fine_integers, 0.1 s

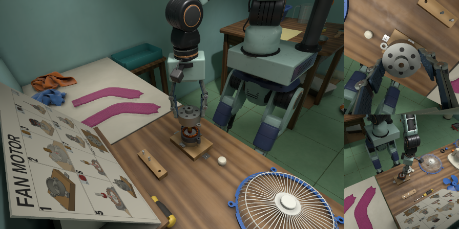R 457 23 953, 0 0 -100, 71 -70 0, 71. Base. Camera 789 385 1338, -46 -63 -63, -76 65 -10
45703,2273,95275,-28988,-12076,-73,7077,0,0,0

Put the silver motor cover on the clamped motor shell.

44925,1405,94876,-29004,-12043,-81,6100,1,2,0
